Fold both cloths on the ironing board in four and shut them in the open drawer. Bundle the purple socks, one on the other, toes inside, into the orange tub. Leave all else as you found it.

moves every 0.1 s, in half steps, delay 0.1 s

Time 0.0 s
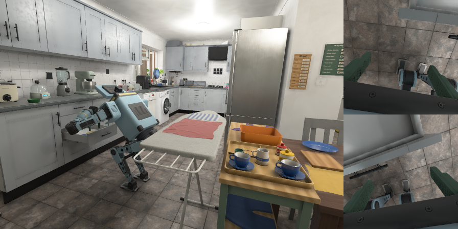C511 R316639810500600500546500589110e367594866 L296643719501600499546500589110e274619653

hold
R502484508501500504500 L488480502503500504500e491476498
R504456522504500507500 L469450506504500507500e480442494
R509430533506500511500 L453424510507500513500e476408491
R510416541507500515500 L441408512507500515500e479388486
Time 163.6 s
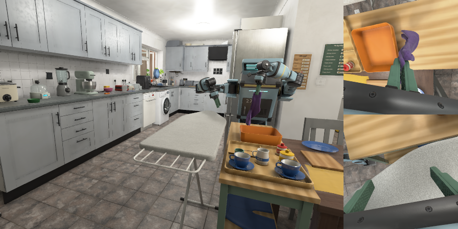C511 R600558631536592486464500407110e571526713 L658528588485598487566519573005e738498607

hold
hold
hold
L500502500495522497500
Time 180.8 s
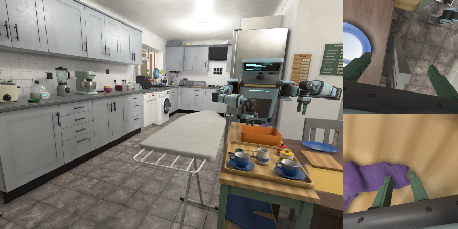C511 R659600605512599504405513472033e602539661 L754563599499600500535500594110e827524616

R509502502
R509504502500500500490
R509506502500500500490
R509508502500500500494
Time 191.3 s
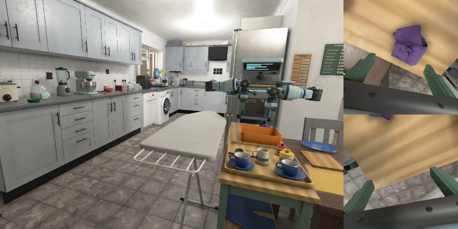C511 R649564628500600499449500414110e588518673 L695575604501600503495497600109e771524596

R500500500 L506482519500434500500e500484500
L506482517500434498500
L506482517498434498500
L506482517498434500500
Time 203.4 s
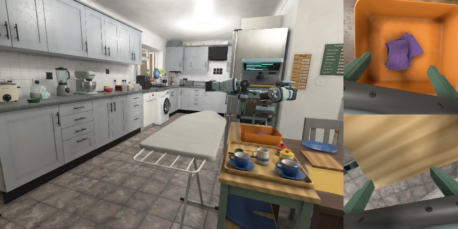C511 R649564628500600499449499414110e588518673 L656575550483593469413500549110e730525607

L549412551513494493500e561448477
L552420553513494493500
L544436546511496496500
L529462531509496496500
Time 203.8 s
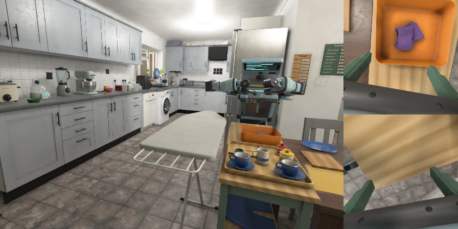C511 R650564628500600499449499414110e588518673 L665557560487596475411500545110e742514602

L513484512
hold
L498502500
hold
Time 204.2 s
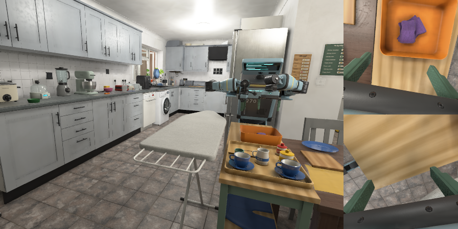C511 R649564628500600499449500414110e588518673 L668553563489597478410500544110e745512601

hold
hold
hold
hold
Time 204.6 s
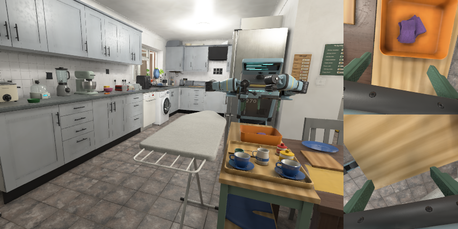C511 R649564628500600499449499414110e588518673 L668553563489597478410500544110e745512601

hold
hold
hold
hold
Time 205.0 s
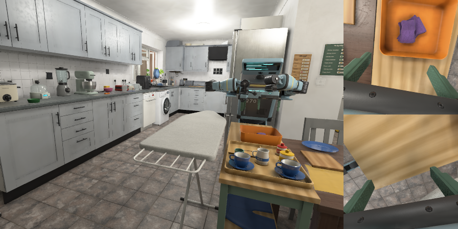C511 R649564628500600499449499414110e588518673 L668553563489597478410500544110e745512601

done
